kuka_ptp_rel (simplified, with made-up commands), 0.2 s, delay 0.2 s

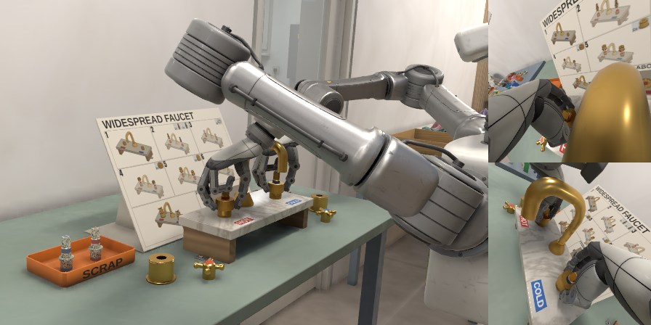R joints 100 68 -86 110 -86 49 -157, 559 -99 105, 0 0 -100, 73 68 0, 33, tips 14 25 134, 26 74 135, 7 74 135, -11 44 70. L joints 112 49 -92 107 -97 95 -60, 557 106 105, 0 0 -100, -73 -68 0, 36, tips 14 -25 134, 25 -79 135, 7 -75 135, -11 -44 71. Torso joints 555. Base. Camera -112 996 428, 56 -80 -21, -81 -58 5

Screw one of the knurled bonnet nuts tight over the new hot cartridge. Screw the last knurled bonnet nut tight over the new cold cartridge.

R: PTP_REL {A1 4.84, A2 -6.69, A3 -2.48, A4 -0.34, A5 -3.18, A6 14.59, A7 27.92}
R: GRIP(17.1)
R: SET_thumb({thumb_x -0.7, thumb_y 1.9, thumb_z -0.4})
R: SET_index({index_x -0.2, index_y -1.5, index_z 0.0})
R: SET_middle({middle_x 0.0, middle_y -1.5, middle_z -0.4})
R: SET_ring({ring_x 0.0, ring_y -0.3, ring_z -1.2})
L: PTP_REL {A1 -3.20, A2 6.86, A3 1.87, A4 2.47, A5 -0.91, A6 -14.39, A7 -23.74}
L: GRIP(17.4)
L: SET_ring({ring_x 0.0, ring_y -0.1, ring_z -2.8})
